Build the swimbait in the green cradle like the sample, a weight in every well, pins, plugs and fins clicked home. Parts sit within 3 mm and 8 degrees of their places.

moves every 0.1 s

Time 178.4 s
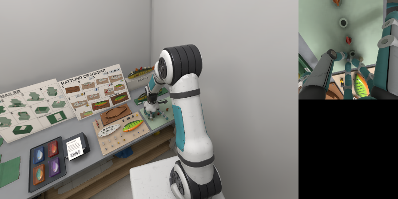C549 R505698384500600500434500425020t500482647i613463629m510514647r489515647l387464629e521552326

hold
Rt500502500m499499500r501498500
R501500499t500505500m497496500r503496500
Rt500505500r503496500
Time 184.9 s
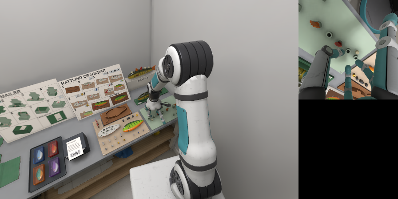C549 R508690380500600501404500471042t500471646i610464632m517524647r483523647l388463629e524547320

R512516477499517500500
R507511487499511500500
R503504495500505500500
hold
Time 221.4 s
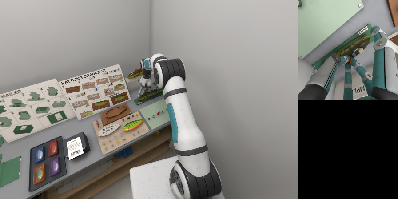C549 R496684432499600501452499587000t500495645i589471645m505507647r495507646l411471645e518574345

R501510499
R501505499
R501501499t500527477m483477478r517478479
R501500499t500510493m494491494r506492494
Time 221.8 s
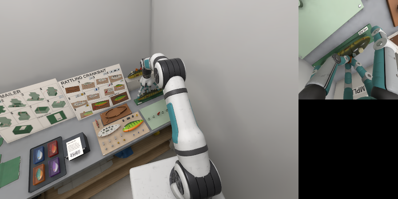C549 R496683431500600500452500588000t500494645i589471645m505507647r495507646l411471645e519573343

Rt500499500m500501500r499500500
Rr500501500
Rt500500499m500501500r500501500
Rt500500499m500500499
Rt500498499m501502499r499502499
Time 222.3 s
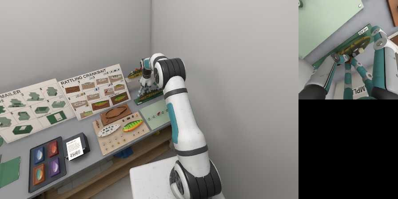C549 R496684431500600500452500588004t500492645i589471645m507509647r493509647l411471645e519573343

Rt500495500i508497496m503504499r498503499l492497496
Rt500493501i515495491m502503500l487496492
Ri518494488l487496492
R501497500t500498501i514495490r500502501l487496491
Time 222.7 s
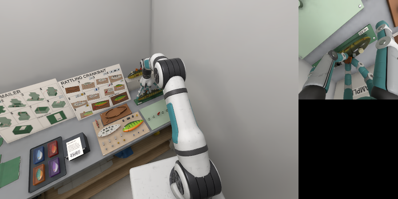C549 R496684431500600500452500588013t500485646i602467638m509512646r491511646l400468639e519573343

R501488500i509497493r500501501l490497493
R501479499i506498495l492497493
R503474494l495498495
R506475488
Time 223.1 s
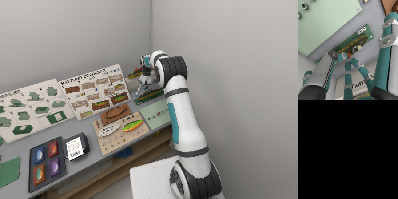C549 R497677430500600500452500588014t500485646i612464630m509512647r491512647l390464631e519569340

R512482477l498499498
R518493466t500499500
R522503457
R523511453
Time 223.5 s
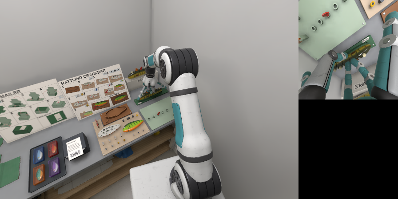C549 R502672419500600501452499588014t500485646i612464630m509512647r491512647l388463629e523557331

R524518452
R524521453
R522522455
R520523460
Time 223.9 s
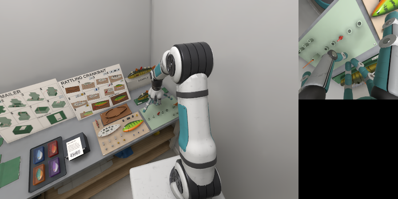C549 R513682396500600501452499587015t500484646i612464630m509512647r491512647l388463629e527549323

R516521470
R510516480
R505508490
R502502497
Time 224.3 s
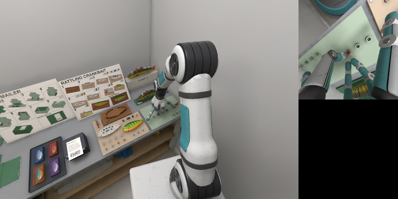C549 R517689387500600500452500588015t500484646i612464630m509512647r491512647l388463629e528548322

hold
hold
R501507499500498500500
R501515499500496500500
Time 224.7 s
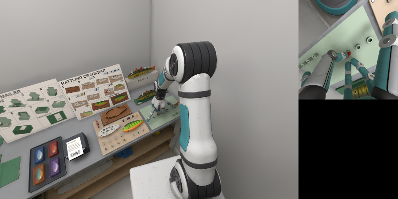C549 R517691387500600500450500586015t500484646i612464630m509512647r491512647l388463629e528549323

R500516500
R500512500
R501507499
R501503499
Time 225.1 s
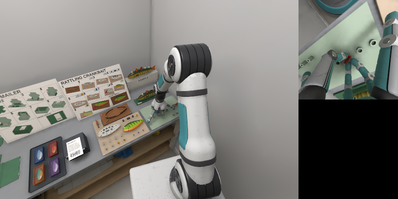C549 R517696387500600500449500586015t500484646i612464630m509512647r491512647l388463629e528552327

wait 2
Rt500501500m499499500r501498500
Rt500504500m497496500r503496500
Rr503496500
Rt500504501m497496500r504495500
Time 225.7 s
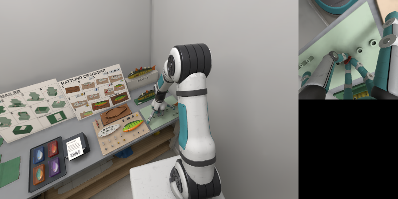C549 R517697387500600500449500586009t500487646i612464630m507510647r493510647l388463629e527552327

Rt500504500m496495499r504495499
Rt500505500m495494501r505494501
Rt500506500m495495501
R501500499t500504498m495495497r505495497l500500501
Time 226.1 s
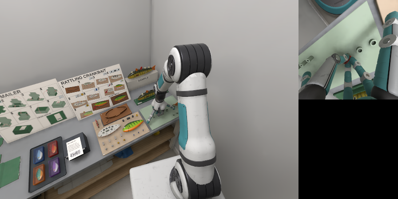C549 R517696387500600500449500586003t500491648i612464630m507507650r494507651l388463629e527552327

Rt500509493i496501503m493492491r508491491l502501503
Rt500515489i494502505m490488487r511487487l506502505
Rt500515489i494502505m489488487r511487487
R501496499t500515491i494502505m489487489r512486488l508503507
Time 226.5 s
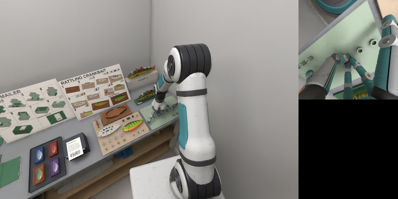C549 R517697387500600500449500586001t500493645i607465634m506507647r494507648l394465635e527552327

R501485500t500514491i494502505l505502504
R500472502i494502504l503501502
R497461512i494502504r511486489
R494458524500501500500i494502504l502501501
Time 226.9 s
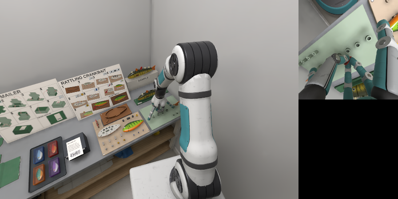C549 R517686389500600500449500586001t500493646i600467639m506507647r494507648l400467640e528547322

R490467539i493502504l504501502
R487478551i493502504l504501503
R485489557500501500500l505502503
R485496558500502500500i496502502l503501502
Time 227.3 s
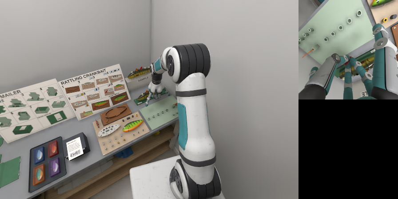C549 R511675410500600500450500587001t500493646i593470644m506507647r494507648l404469642e526553329

R486503556l500500499
R487507552501501501500i497501501l500500499
R491509540l501500500
R494509526r511486490l505501502
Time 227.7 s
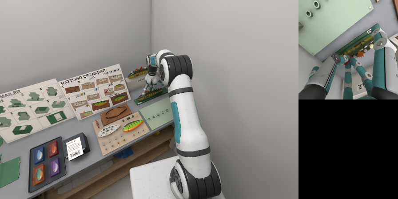C549 R506679432500600499451501587001t500493646i589471645m506507647r494507648l406469643e523570342

R498505512
R500501503
hold
hold
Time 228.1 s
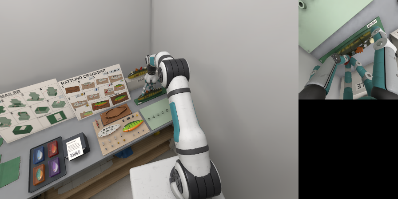C549 R505680435500600500451500587000t500493646i589471645m506507647r494506648l410470644e523574345

R501501499
R501503499
R501504499
R501503499
